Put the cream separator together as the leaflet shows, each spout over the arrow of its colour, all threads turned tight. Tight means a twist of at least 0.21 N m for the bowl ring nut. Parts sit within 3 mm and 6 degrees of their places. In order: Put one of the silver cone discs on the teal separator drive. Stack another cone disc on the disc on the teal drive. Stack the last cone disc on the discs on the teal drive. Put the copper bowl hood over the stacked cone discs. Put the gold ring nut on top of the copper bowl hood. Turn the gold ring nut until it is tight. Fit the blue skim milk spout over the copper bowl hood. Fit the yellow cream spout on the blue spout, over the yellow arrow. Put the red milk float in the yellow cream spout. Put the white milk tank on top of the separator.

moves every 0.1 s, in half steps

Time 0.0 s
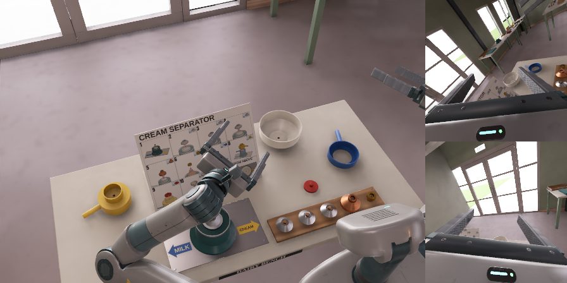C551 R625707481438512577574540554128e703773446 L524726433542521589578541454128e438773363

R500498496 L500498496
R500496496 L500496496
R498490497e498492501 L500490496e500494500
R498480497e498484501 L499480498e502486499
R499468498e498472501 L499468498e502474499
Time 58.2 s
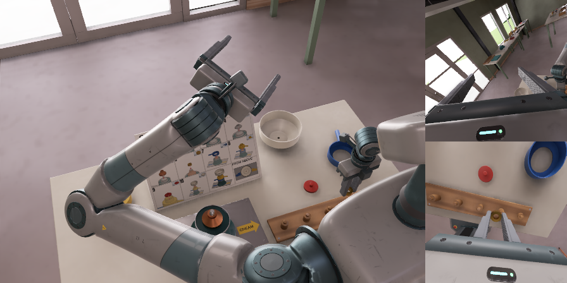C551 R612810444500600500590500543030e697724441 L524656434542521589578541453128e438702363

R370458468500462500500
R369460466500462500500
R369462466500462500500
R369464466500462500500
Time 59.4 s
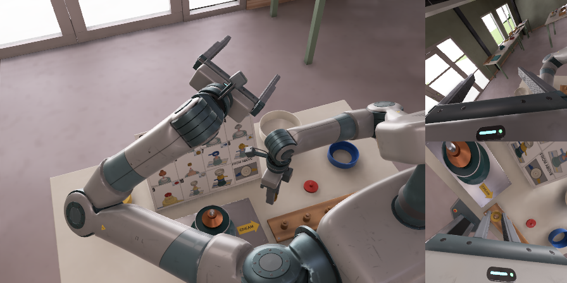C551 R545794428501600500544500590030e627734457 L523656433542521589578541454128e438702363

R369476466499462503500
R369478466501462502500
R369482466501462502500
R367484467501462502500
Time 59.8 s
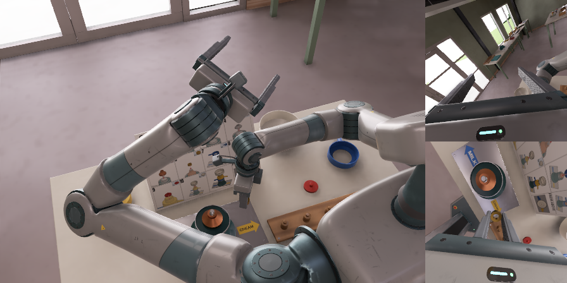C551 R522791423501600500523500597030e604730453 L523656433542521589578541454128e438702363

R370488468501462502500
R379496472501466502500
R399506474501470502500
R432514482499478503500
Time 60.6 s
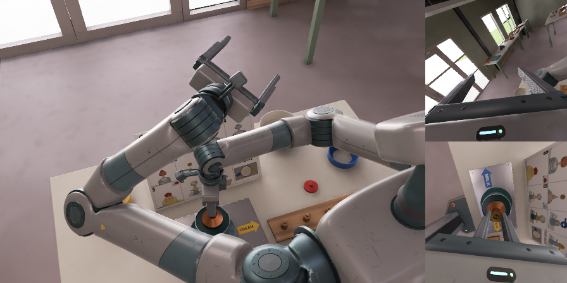C551 R499794417500600500499500600030e580725443 L524656433542521588578541453128e438702364

hold
hold
hold
hold
hold
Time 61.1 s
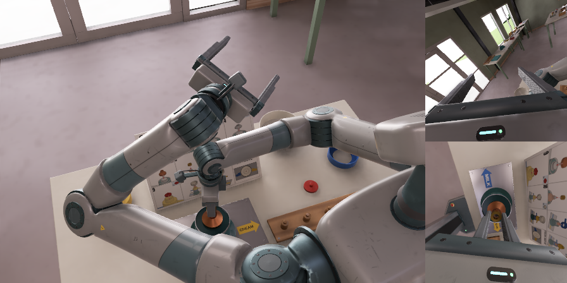C551 R499794417500600500499500600030e580726443 L523656433542520589578541453128e438702363

R507498500
R507498500
hold
R504496500
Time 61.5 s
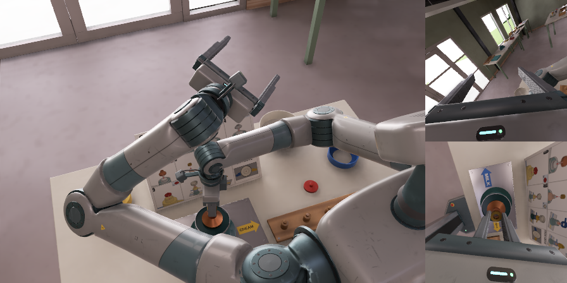C551 R499794417500600500499500600030e580726444 L523656433542521589578541453128e438702363

hold
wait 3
R502502499
R503506501
R502510499
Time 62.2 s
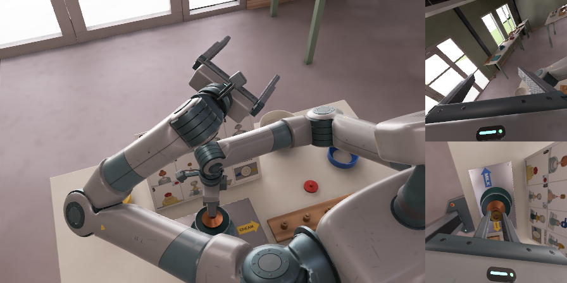C551 R499794417500600500499500600030e580726443 L523656433542521589578541453128e438702363

R504510500
R503512498500500500500
R504512500
R502512499
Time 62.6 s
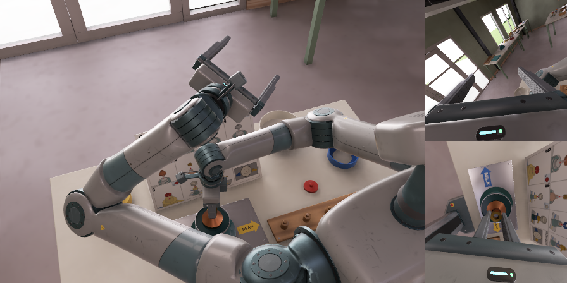C551 R499797417500600500499500600030e580727443 L523656433542521589578541453128e438702363

R503512501
R502512499
hold
R503498498
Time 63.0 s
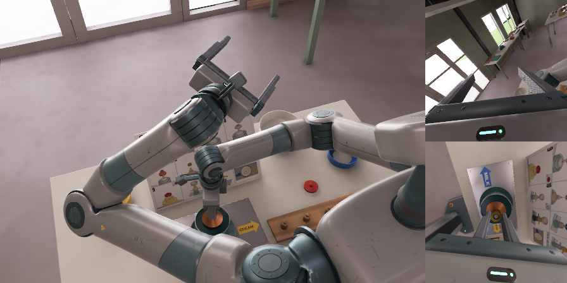C551 R499798417500600500499500600030e580728442 L523656433542521589578541453128e438702363

hold
hold
hold
hold
hold
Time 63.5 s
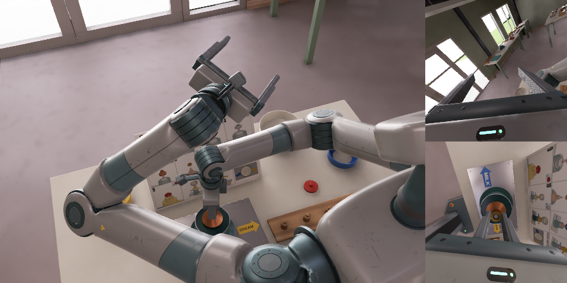C551 R499798417500600500499500600030e580728442 L523656433542521589578541453128e438702363

R504498500500508500500
R503498501500544500500
R503498501500586500500
R503498501500618500500
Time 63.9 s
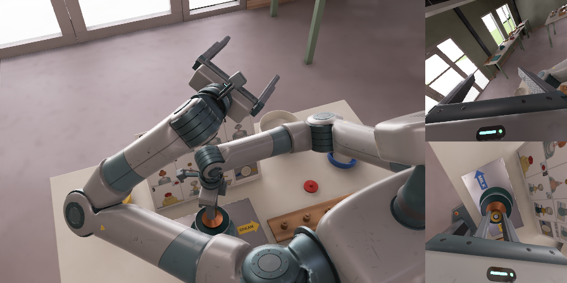C551 R499798417500600500528500596030e581729442 L523656433542520589578541453128e438702363

R503498501500632500500
R503498501502636499500
R503498501502638499500
R503498501502638499500
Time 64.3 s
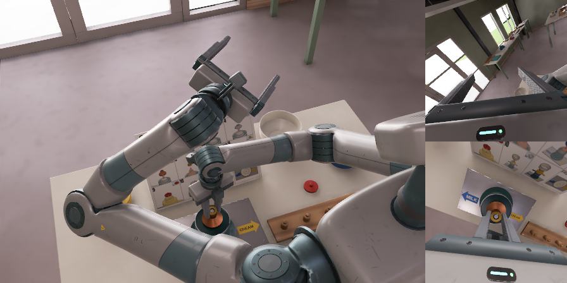C551 R499798417500600500588500548030e582736437 L523656433542521589578541453128e438702363

R503498501502638499500
R504498500502638499500e499548454
R504498500502638499500
R504498500502638499500
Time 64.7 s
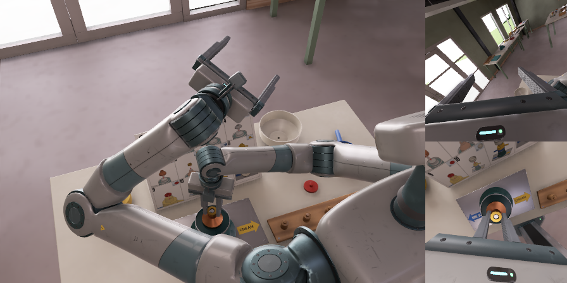C551 R499798417500600500595500470030e583745430 L523656433542521588578541453128e438702363

R504498500502638499500
R504498500501638497500
R504498500501638497500
R504498500501636497500
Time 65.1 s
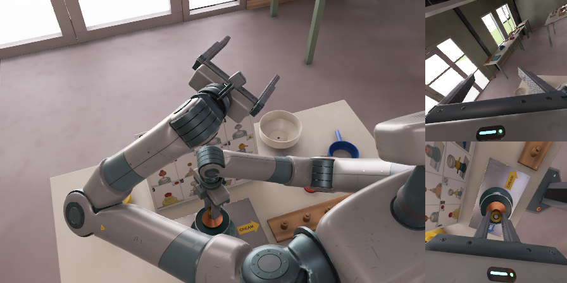C551 R499799417500600500545500410030e582752421 L523656433542521588578541453128e438702364

R504498500501636497500
R504500500501634497500
R504500500502630499500e487518454
R504500500502626499500e492506479
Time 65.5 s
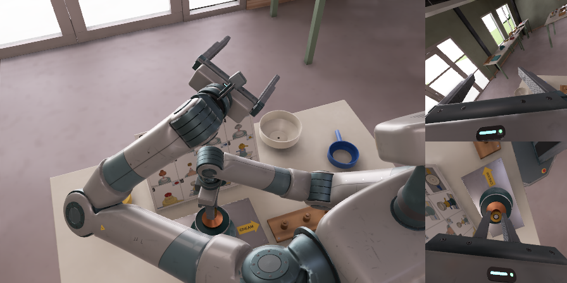C551 R499799417500600500470500405030e580757411 L523656433542520589578541453128e438702364

R504500500502624499500e496498498
R504500500502624499500e497498499
R504500500502626499500e497498499
R504500500502626499500e498498501
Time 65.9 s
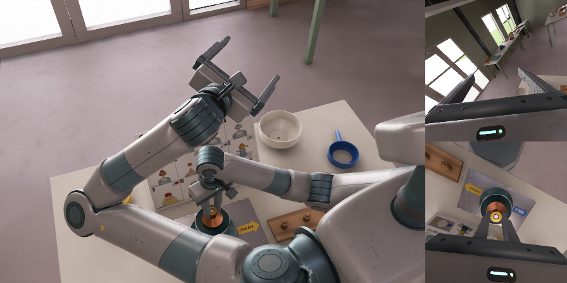C551 R499799417500600500414500449030e580758410 L523656433542521588578541453128e438702364

R504500500502624499500e498496504
R504498500502624499500e498496504
R504498500502624499500e497498502
R504498500501626497500e497496502
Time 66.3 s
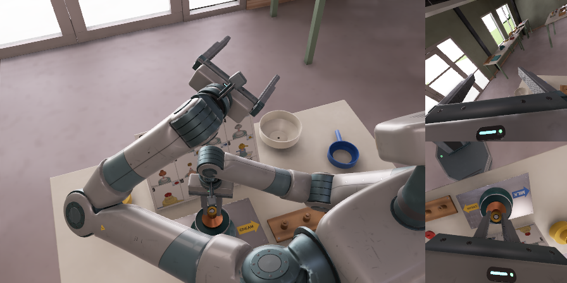C551 R499799417500600500402500519030e580758410 L523656433542521589578541453128e438702364

R504498500501626497500e498496504
R504498500501622497500e496494505
R504498500501592497500e496494505
R504498500501552497500
